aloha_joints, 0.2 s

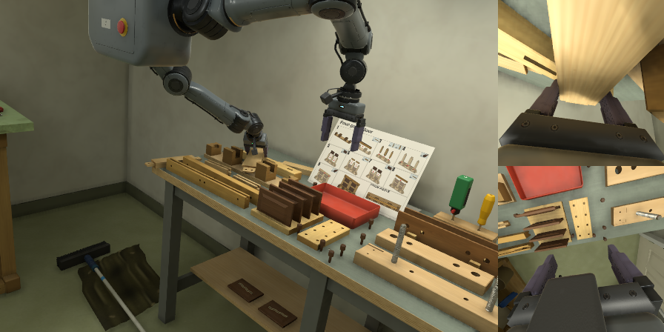R joints -23 106 6 112 -68 7 117, 366 -499 1120, 0 0 -100, 0 -100 0, 94. L joints 37 -12 -46 30 29 -48 56, 652 75 859, 56 30 -78, -55 83 -8, 70. Torso joints 667. Base. Camera -699 -1135 1452, 69 64 -34, 70 -70 12
[0.641, -0.205, -0.795, 0.522, 0.514, -0.842, 0.972, 0.74, -0.407, 1.856, 0.108, 1.947, -1.186, 0.131, 2.047, 1.00, 0.667, 0.000, 0.000, 0.000]

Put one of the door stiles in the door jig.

[0.621, -0.181, -0.798, 0.610, 0.545, -0.891, 0.929, 0.63, -0.277, 1.817, -0.007, 2.060, -1.173, 0.032, 2.031, 1.00, 0.665, 0.000, 0.000, 0.000]
